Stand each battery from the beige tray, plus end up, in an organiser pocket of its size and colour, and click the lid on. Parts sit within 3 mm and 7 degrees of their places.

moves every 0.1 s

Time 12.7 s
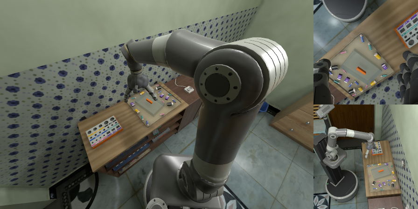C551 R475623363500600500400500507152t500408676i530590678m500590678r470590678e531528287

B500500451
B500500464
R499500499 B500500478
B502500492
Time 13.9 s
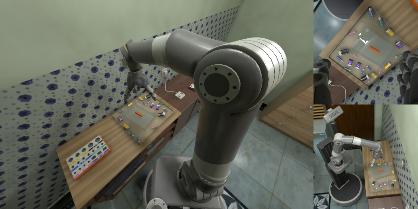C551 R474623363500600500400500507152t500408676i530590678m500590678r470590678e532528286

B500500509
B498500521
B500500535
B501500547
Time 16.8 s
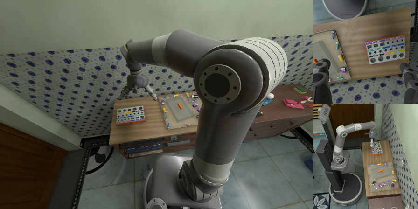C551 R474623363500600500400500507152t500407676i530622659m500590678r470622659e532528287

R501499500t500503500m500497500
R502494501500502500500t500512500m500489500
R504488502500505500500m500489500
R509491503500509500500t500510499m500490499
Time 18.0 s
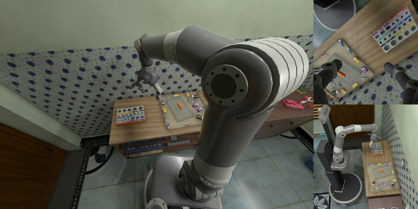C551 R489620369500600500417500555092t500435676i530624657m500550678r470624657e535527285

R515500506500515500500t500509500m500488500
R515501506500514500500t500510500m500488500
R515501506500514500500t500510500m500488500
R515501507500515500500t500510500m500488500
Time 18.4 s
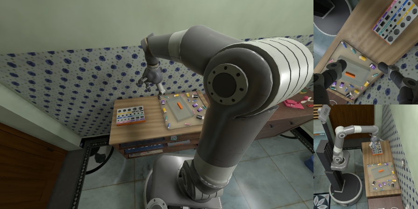C551 R496620372500600500431500573067t500446676i530624657m500536678r470624657e536527285

R515502506500515500500t500511500m500488500
R515503506500515500500t500511500m500488500
R515503506500515499500t500512500m500495500
R515504506500515499500t500512500m500495500
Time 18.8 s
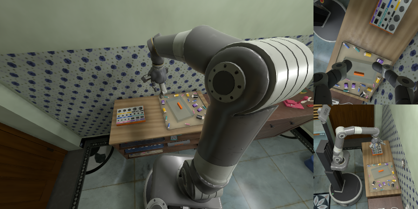C551 R502621375500600500450500587043t500458676i530624657m500525678r470624657e536527285

R514505506500514500500t500512500
R515506506500515500500t500513500
R516507506500515500500t500509500
R515508506500515500500t500503499i500499501m500495499r500499501
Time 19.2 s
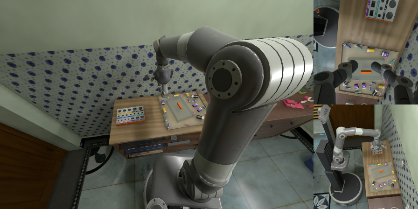C551 R509624377500600500471500596028t500471676i530624657m500522678r470624657e537527287

R515508506500515500500t500503500i500501499m500499500r500501499
R515509506500515500500t500503499i500500499m500497499r500500499
R515510506500514500500t500507498i500496503m500493497r500496503
R515511506500514500500t500501500i500501500m500501500r500501500
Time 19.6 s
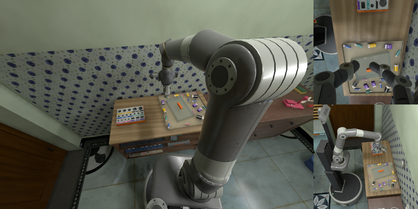C551 R515628380500600499494501600018t500475675i530622659m500517676r470622659e538528289

R515511506501515500500t500503499i500499501m500497499r500499501
R515512506501515500500t500501501i500502498m500506502r500502498
R516513505500515500500t500501501
R515514506500515500500
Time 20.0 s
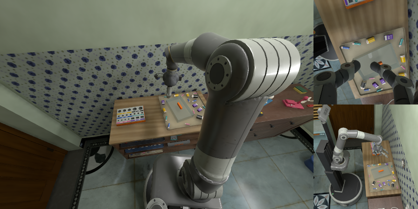C551 R521633382500600500514500599021t500476675i530624657m500520678r470624657e539529292

R515515506500515500500
R515516505500515500500
R515516506500515500500
R515517506500515500500
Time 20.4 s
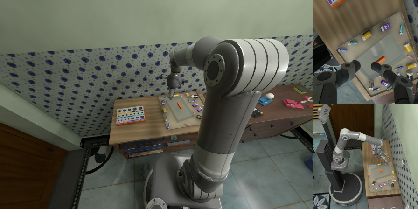C551 R529641385500600499540501592023t500476676i530624657m500522678r470624657e540530296

R515518506501514500500
R515518505501514499500
R515518506500515500500
R515519506500515500500
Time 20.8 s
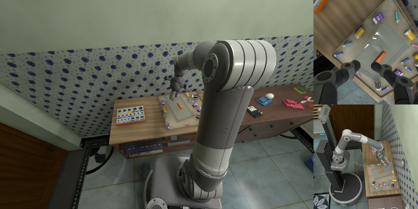C551 R536650388500600499560501580023t500476676i530624657m500522678r470624657e541533301

R516519506500515500500
R515519506501515500500
R515519506501515500500
R515520505500515500500
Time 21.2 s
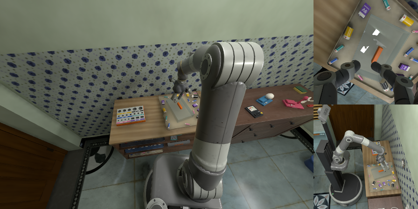C551 R541657390500600500575501566023t500476676i530624657m500522678r470624657e541536307

R515519506500515500500
R515519506500514499500
R514519506501514499500
R513518505501514500500
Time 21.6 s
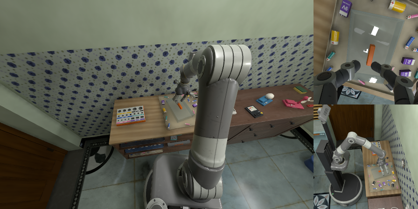C551 R549667393500600500589500545023t500476676i530624657m500522678r470624657e542539313

R513517504500513500500
R509516503500508500500
R504515502501504500500
R501509501
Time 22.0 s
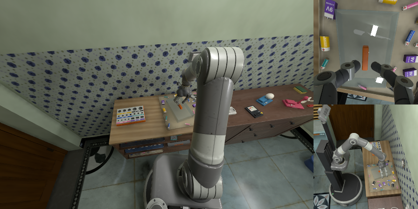C551 R552674394500600500594500535023t500476676i530624657m500522678r470624657e543543317

hold
hold
hold
hold
R499508499500499500500
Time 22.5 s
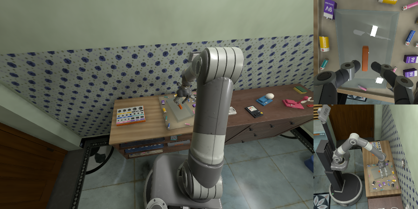C551 R552674395500600500594500535023t500476676i530624657m500522678r470624657e543543318

R499515499
R500516500500499500500
R500512501
R500510500
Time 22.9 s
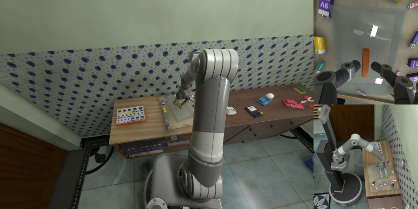C551 R552681394500600500593500536023t500476676i530624657m500522678r470624657e543545321

R500509500500500500500
R500506500
hold
hold
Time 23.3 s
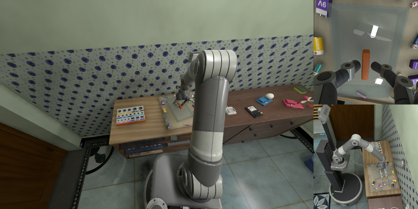C551 R552682395500600500593500536023t500476676i530624657m500522678r470624657e543546322

Rt500504500m500496500
Rt500505500m500495500
Rt500505500m500495500
Rt500506500m500495500
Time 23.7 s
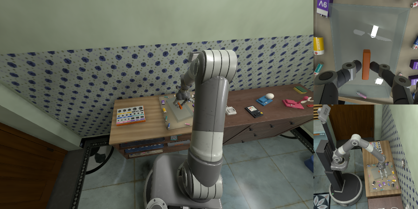C551 R551682394499600500593500536016t500479676i530624657m500518678r470624657e543546322

Rt500506500m500499500
Rt500506500
Rt500502499m500496499
Rt500505497i500498502m500490496r500498502
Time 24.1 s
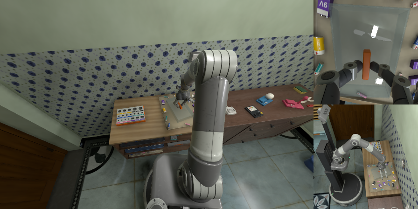C551 R551682394499600500593501536013t500481677i530624657m500518679r470624657e543546322

Rt500508496i500495504m500484494r500495504
Rt500510496i500493506m500484494r500493506
Ri500492506r500492506
Ri500492506r500492506
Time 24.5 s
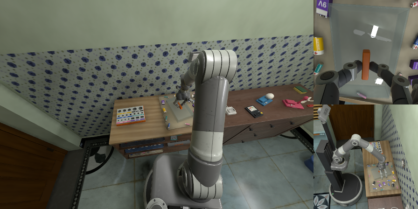C551 R552682394499600500593500536011t500481676i530617663m500516678r470617663e543546322

Ri500492506r500492506
Ri500492505r500492505
Ri500492505r500492505
R500501500i500492505r500492505
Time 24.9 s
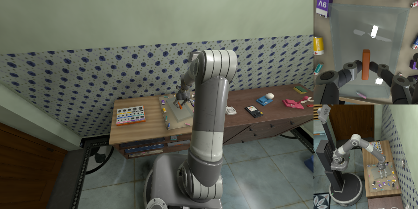C551 R552682394500600500593500536011t500481676i530607669m500516678r470607669e543546322

Ri500493504r500493504
Ri500493504r500493504
Ri500493504r500493504
Ri500494503r500494503
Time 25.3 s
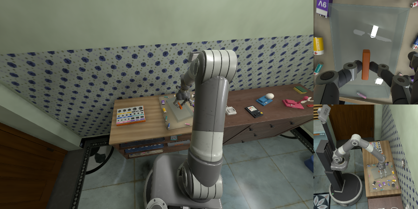C551 R551682394500600500593500536011t500481676i530598674m500516678r470598674e543546322

Ri500495503r500495503
R500497500
R500485500
R496472497500498500500
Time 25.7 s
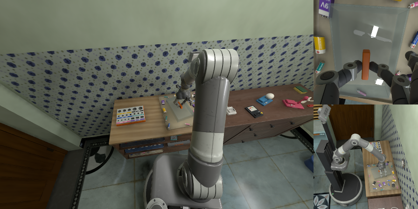C551 R551678394500600500593500537011t500481676i530595677m500516678r470595677e543545320

R485468486500494500500
R473473475500490499500
R466483468500487499500
R463492466500486500500
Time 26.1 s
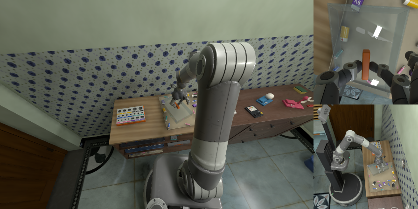C551 R539669383500600501586499551011t500482676i530595677m500516678r470595677e539537309

R462496465499485500500
R461496465499485500500
R460496465499485500500
R460497466499485500500
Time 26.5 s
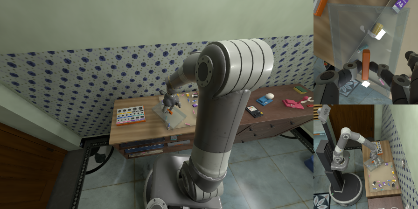C551 R522667368501600501572499570011t500482676i530595677m500516678r470595677e535531297

R460498467500485500500
R459498468500485501500
R457498469499485501500
R457499472499485500500
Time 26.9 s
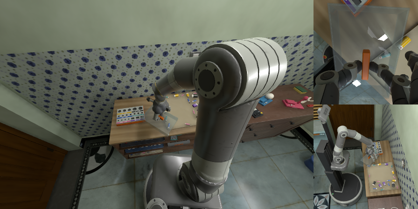C551 R506666355500600501556499583011t500482676i530595677m500516678r470595677e532528289

R455501474499484500500
R454501476500483500500
R454502477500483501500
R452503479500484501500
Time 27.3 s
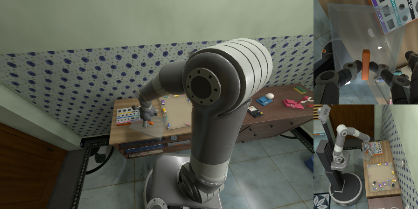C551 R483667343500600501530499595011t500482676i530595677m500516678r470595677e527528287

R451505482500484500500
R450505484500483500500
R450505485500483501500
R451506485500483501500
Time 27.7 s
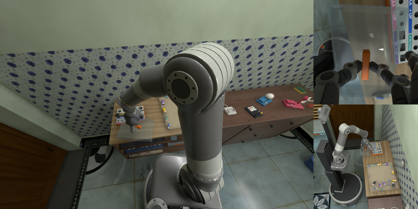C551 R461670336501600501505499600011t500482676i530595677m500516678r470595677e518531291

R451507485500483501500
R454509486500484501500
R466517490500488501500
R479523494500493501500
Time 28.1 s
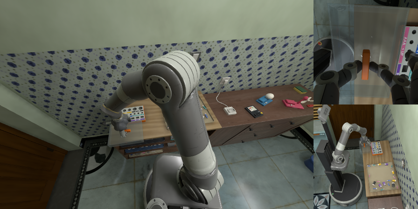C551 R443676330500600501483499599011t500482676i530595677m500516678r470595677e508537297

R491520498
R499514500
R501511499e498505508
R501509500500500500500e498505507
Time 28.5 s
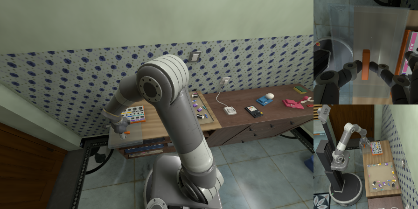C551 R442683330500600501482499598011t500482676i530595677m500516678r470595677e503541301

hold
R500500500
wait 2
R501501500t500507498m500490496
Rt500502499m500497499
Rt500499500m500501500
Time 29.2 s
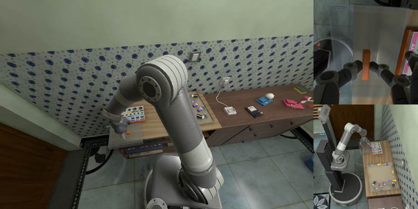C551 R442683330500600501482499598012t500482676i530595677m500517678r470595677e503542302

Rt500497500m500502500
Rt500496500m500503500
Rt500495500m500504500
Rt500495501
Rt500495501
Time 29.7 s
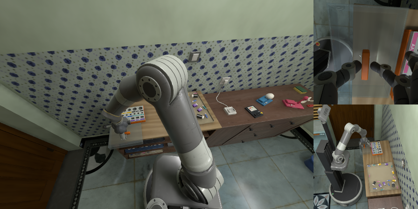C551 R442683330500600501482499598019t500478675i530595677m500521678r470595677e503542302

R500498500t500495501m500502500
R500488500
R504479501t500499500i500509496r500509496
R520476505500501500500t500501500i500517491r500517491
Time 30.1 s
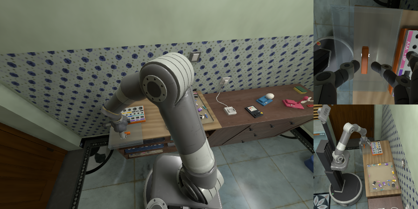C551 R443679330500600501482499598024t500475676i530597676m500522678r470597676e506539300

R536480509500503500500t500496500i500521487m500505500r500521487
R546489511500504500500t500494500i500517488m500507500r500517488
R549497512501505500500i500513490r500513490
R550501512501505500500i500509493r500509493
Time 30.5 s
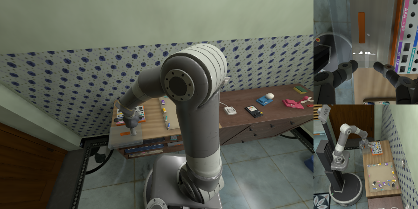C551 R464673336499600503489497599035t500470676i530621660m500528678r470621660e518533294

R550501512500504500500
R551501513500504499500i500502498r500502498
R551501514501505499500i500502498r500502498
R550501513501505500500i500503497r500503497
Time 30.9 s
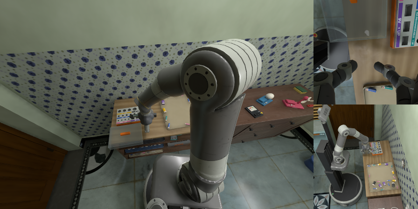C551 R486674341499600503496496600037t500469676i530622659m500529678r470622659e527529291

R551501512501505500500
R551502512500504499500
R550502513500504499500
R550503513501505499500
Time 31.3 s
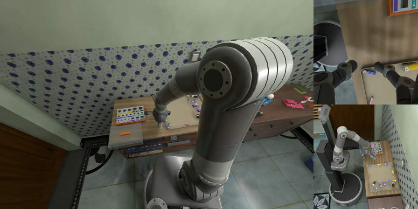C551 R508675347499600504503496600037t500469676i530622659m500529678r470622659e534528289

R551503513501505499500
R551503512501505499500
R551503513501505499500
R550504513501504499500
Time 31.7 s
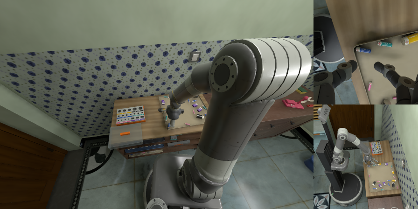C551 R531676353500600505510495599037t500469676i530622659m500529678r470622659e540528290

R550504513501504499500
R550505512501505500500
R550505512501505500500
R550505513501504499500
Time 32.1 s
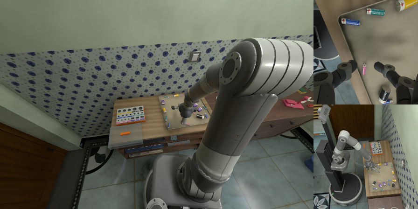C551 R553678358500600506517494598037t500469676i530622659m500529678r470622659e547530294

R551506512501504499500
R550506512501505499500
R550505513501505499500
R550505513501505499500
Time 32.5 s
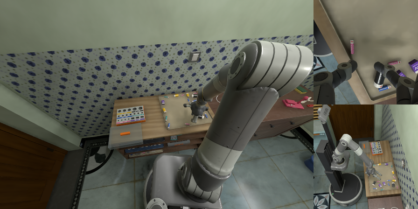C551 R576681364501600507523493597037t500469676i530622659m500529678r470622659e556533300

R550506512501505499500
R549506512501504499500
R544506511501504499500
R529510508
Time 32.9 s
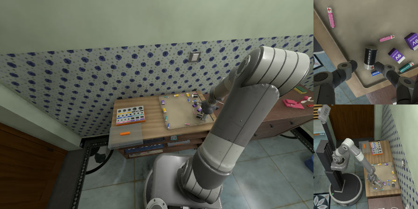C551 R595684369502600508530492595037t500469676i530622659m500529678r470622659e566539306

R514512504
R505507501
hold
hold
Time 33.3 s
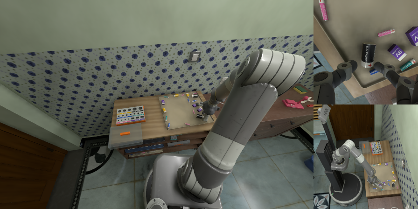C551 R598687370503600508530491595037t500469676i530622659m500529678r470622659e569541308

R499500500500501500500
hold
hold
R502507503500501500500
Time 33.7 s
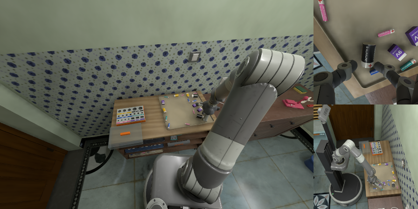C551 R598687370503600508531491595037t500469676i530622659m500529678r470622659e568541308

R504513505500502500500
R503514504500502500500
R502510502
R501507500
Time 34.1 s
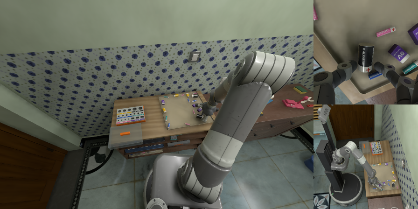C551 R599692371503600508533492594037t500469676i530622659m500529678r470622659e570544312

R500506500
R500505500
hold
hold
Rt500504500i500502498m500495500r500502498
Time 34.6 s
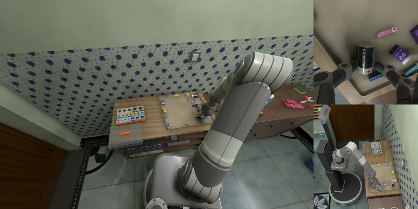C551 R599694371503600508533492594037t500469676i530622659m500529678r470622659e571545313

Rt500505500
Rm500495500
Rt500501500i500503497m500494500r500503497
Rt500502499i500502498m500495498r500503498
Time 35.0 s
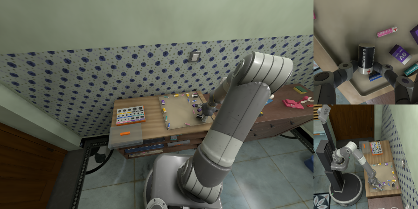C551 R599694371503600508533492594030t500471676i530621660m500525679r470621660e571545313

Rt500503499i500499500m500495498r500499500
R500500500t500505499i500498502m500495498r500497502
R500497500i500498502r500493506
R499493500r500493505
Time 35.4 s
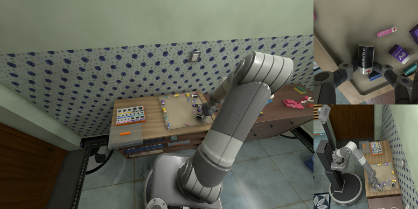C551 R599693371503600508533492594030t500471676i530617664m500524678r470618663e571545313

R499489500i500499500r500493505
R499486500
R497485502i500498501r500496503
R494487503499501501500i500494504
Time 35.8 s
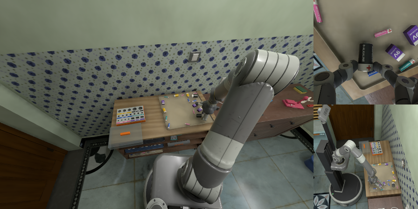C551 R598687372503600508533492594030t500472676i530615665m500524678r470611668e569542310

R489491505497501501500
R485494506495500502500
R484497507495500502500
R485500506496500501500
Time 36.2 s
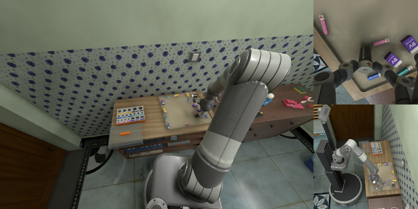C551 R592685374501600502534498594029t500472676i530610668m500524678r470609669e565542312

R487502505
R489504504499500501500
R493503502
R496502501
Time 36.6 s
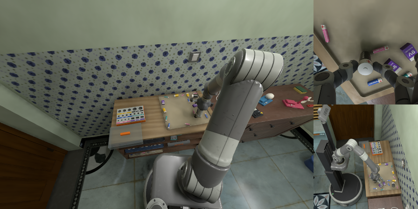C551 R588686376500600500534500594029t500472676i530610668m500524678r470609669e564543314

hold
R499501500
hold
hold
Rt500506498i500496502m500491498r500498501
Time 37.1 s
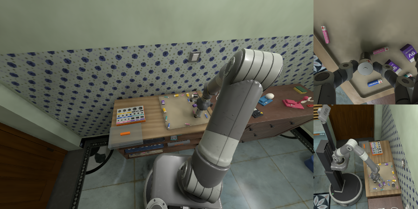C551 R587686376500600500534500594029t500472676i530609668m500524678r470609669e564543314

R500499500t500507498i500493504r500496502
R497488500500499500500i500492505m500490497r500494503
R491477501i500492504r500493504
R475477503500499501500i500493504r500492504
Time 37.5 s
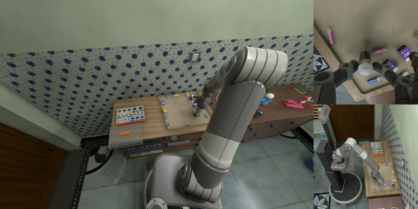C551 R584679376500600500533500594029t500472676i530600674m500524678r470602673e562541311

R460484505500498502500i500494503r500493504
R452489508500497502500e486493494
R451491507501497502500r500496501
R451492506501497502500
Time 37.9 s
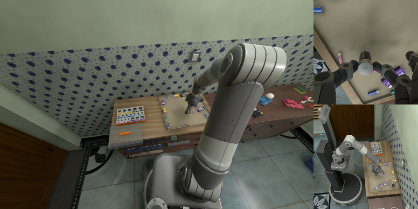C551 R563675379497600501529500596029t500472676i530596676m500524678r470595676e555537308

R450493507500497502500
R451493508500497502500
R451493507501496502500
R451494506501497503500
